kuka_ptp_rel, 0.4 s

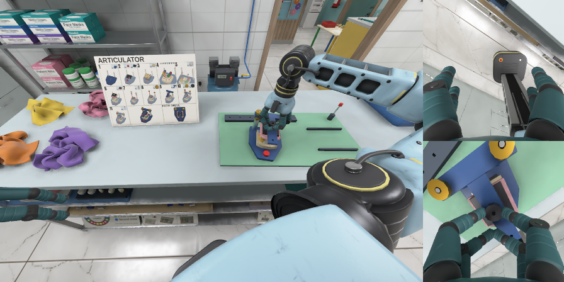R joints 61 107 -56 121 -80 90 2, 330 -442 131, 0 0 -100, -96 -27 0, 20, tips 19 -18 130, 19 18 131, -19 5 126, -19 -5 127. L joints 125 65 -101 128 -65 98 -27, 350 215 214, 0 0 -100, 0 -100 0, 112, tips 19 66 131, 19 -66 131, -19 -66 131, -19 66 131. Torso joints 677. Base. Head -33 50. Camera 117 -44 513, 54 -35 -76, -55 -84 0

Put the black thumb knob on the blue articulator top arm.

R: PTP_REL {A1 -3.39, A2 -2.55, A3 3.36, A4 -3.32, A5 -0.72, A6 0.48, A7 48.80}
R: GRIP(4.5)
L: PTP_REL {A1 0.04, A2 0.03, A3 0.03, A4 0.09, A5 0.04, A6 0.01, A7 0.07}
